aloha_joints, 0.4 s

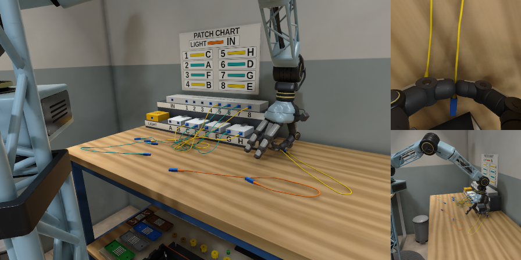R joints 85 66 31 77 -36 51 -143, 368 -722 29, 0 6 -100, -14 99 6, 0, tips 0 -12 158, 30 111 168, 0 8 160, -30 111 168. Torso joints 596. Base. Camera -366 -271 347, 94 -19 -28, -21 -98 -4
[1.492, 1.148, 0.545, 1.340, -0.634, 0.882, -2.498, 0.00, 0.000, -0.012, 0.158, 0.030, 0.111, 0.168, 0.000, 0.008, 0.160, -0.030, 0.111, 0.168, 0.596, 0.000, 0.000, 0.000]

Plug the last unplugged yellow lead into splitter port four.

[1.457, 0.943, 0.527, 1.532, -0.542, 0.882, -2.235, 0.00, 0.000, 0.005, 0.147, 0.030, 0.101, 0.174, 0.000, -0.019, 0.140, -0.030, 0.098, 0.175, 0.596, 0.000, 0.000, 0.000]
